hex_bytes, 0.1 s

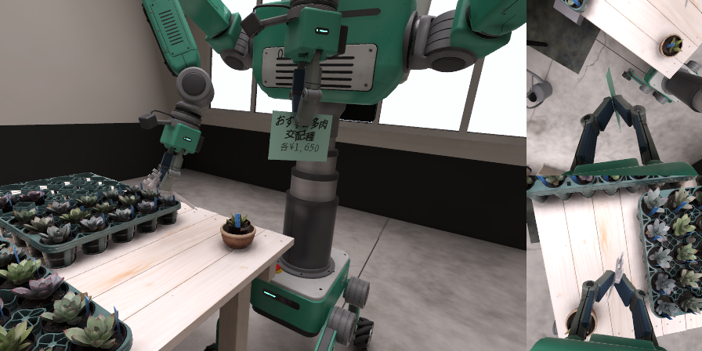R -199 185 593, -25 94 -22, -63 1 78, 3. L 58 17 427, 0 100 0, -24 0 97, 1. Camera 344, 2 24 97, 100 -7 0

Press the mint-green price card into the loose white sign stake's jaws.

81E7EE7E187087B6B5FFF800800800800800800FFF
